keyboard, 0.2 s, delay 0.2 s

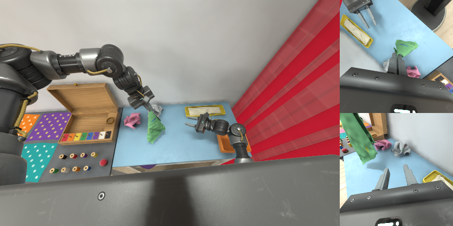R 123 670 372, -81 40 43, 42 -12 90, 38. L -102 491 341, 33 94 -4, -83 26 -50, 2. Base. Head -5 57. Camera 838, 0 84 54, 100 0 0

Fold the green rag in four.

R> a6 s22 k1 q3 j3 L> a1 r1 s2 i1 e6 j1 x2
